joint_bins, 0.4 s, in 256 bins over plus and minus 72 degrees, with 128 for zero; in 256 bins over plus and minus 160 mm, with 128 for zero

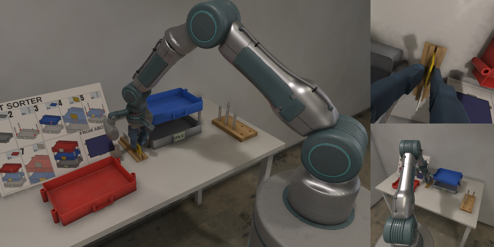R joints -37 48 89 -9 30 27, 574 393 836, 22 7 -97, -31 95 0, 17. Torso joints 164. Camera -382 499 1465, 83 -27 -49, -31 -95 0

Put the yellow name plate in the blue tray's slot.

129 130 127 128 127 128 48 128
